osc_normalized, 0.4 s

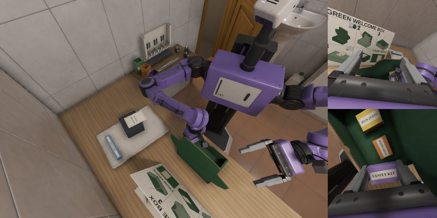R 420 -101 109, 6 8 -100, 83 -55 0, 68. L 521 98 350, 60 -71 -36, -61 -70 37, 94. Base. Camera 740 -88 844, -49 -27 -83, -46 89 -2

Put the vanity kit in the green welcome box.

[0.111, 0.195, -0.011, -0.008, 0.004, 0.276, -0.30, 0.000, 0.000, 0.000, 0.000, 0.000, 0.000, -1.00, 0.000, 0.000, 0.000]
